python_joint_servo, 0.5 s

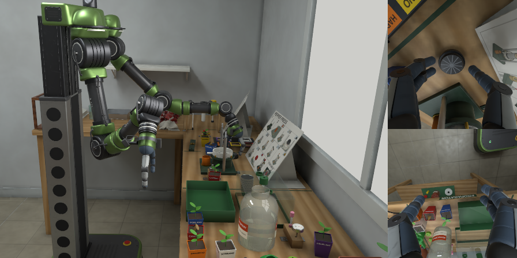R joints 45 7 126 -29 -102 -147, 334 -546 982, 0 0 -100, 3 100 0, 108, tips 0 -63 145, 12 62 147, -12 62 147. L joints -3 39 52 27 -59 136, 743 138 838, 0 0 -100, 76 -65 0, 63, tips 0 40 146, 12 -40 147, -12 -40 147. Torso joints 623. Base. Camera 433 -1623 1451, 5 96 -27, 100 -4 3
right.servo_j([0.786, 0.127, 2.207, -0.501, -1.785, -2.572])
right.gripper.move(0.108)
right.move_thumb(0.000, -0.063, 0.145)
right.move_index(0.012, 0.062, 0.147)
right.move_middle(-0.012, 0.062, 0.147)
left.servo_j([-0.058, 0.679, 0.901, 0.471, -1.038, 2.368])
left.gripper.move(0.063)
left.move_thumb(0.000, 0.040, 0.146)
left.move_index(0.012, -0.040, 0.147)
left.move_middle(-0.012, -0.040, 0.147)
torso.move(0.623)
base.move(0.000, 0.000, 0.000)

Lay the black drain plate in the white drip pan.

right.move_thumb(0.000, -0.064, 0.145)
right.move_middle(-0.012, 0.062, 0.146)
left.servo_j([-0.059, 0.689, 0.831, 0.487, -0.984, 2.336])
left.gripper.move(0.035)
left.move_thumb(0.000, 0.025, 0.144)
left.move_index(0.012, -0.027, 0.146)
left.move_middle(-0.012, -0.027, 0.146)
